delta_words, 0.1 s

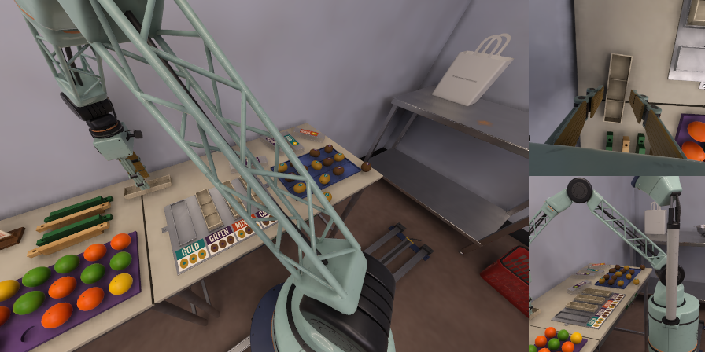R -532 568 529, 0 100 0, 43 0 -90, 66. Base. Head -30 46. Camera 1493, 0 72 69, 100 0 0

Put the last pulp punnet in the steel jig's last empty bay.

R down 20 tipaway 0
